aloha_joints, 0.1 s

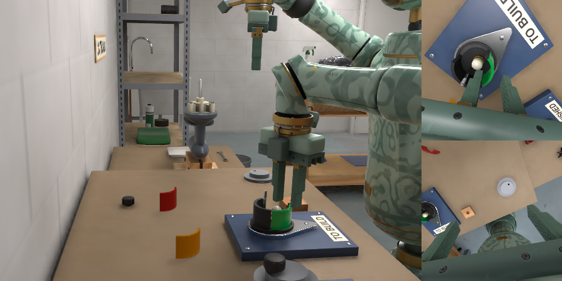R joints 134 11 -96 83 -96 118 -148, 443 -11 309, 0 0 -100, 0 -100 0, 110. L joints 106 76 -96 129 125 -108 -45, 379 324 93, 1 0 -100, -73 68 -1, 30. Torso joints 297. Base. Camera 449 1120 375, 9 -97 -22, -100 -9 2
[1.843, 1.323, -1.683, 2.249, 2.189, -1.878, -0.794, 0.28, 2.338, 0.198, -1.667, 1.455, -1.669, 2.055, -2.576, 1.00, 0.297, 0.000, 0.000, 0.000]

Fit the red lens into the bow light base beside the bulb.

[1.950, 1.228, -1.716, 2.169, 2.288, -1.922, -0.733, 0.29, 2.332, 0.199, -1.670, 1.455, -1.670, 2.050, -2.576, 1.00, 0.299, 0.000, 0.000, 0.000]
